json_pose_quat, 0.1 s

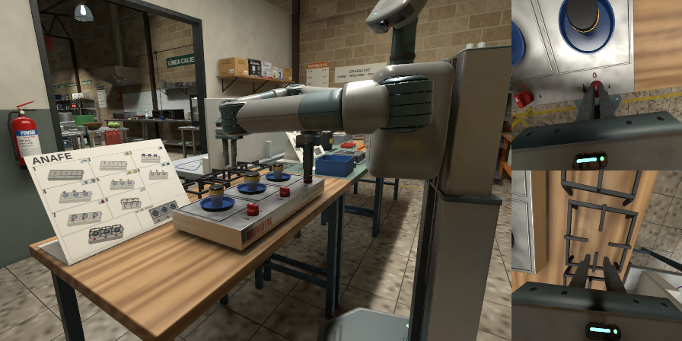R 727 -251 111, 1 0 -100, 98 -22 1, 31. L 338 -141 101, 0 0 -100, -26 -97 0, 11. Base. Camera 166 920 375, 34 -91 -23, -94 -34 -3
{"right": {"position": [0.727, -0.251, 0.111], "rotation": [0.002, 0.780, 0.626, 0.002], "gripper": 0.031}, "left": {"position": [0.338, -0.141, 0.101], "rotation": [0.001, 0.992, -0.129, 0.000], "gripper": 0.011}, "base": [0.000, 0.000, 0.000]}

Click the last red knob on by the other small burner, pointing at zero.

{"left": {"position": [0.337, -0.141, 0.090], "rotation": [0.002, 0.992, -0.129, 0.000], "gripper": 0.000}}
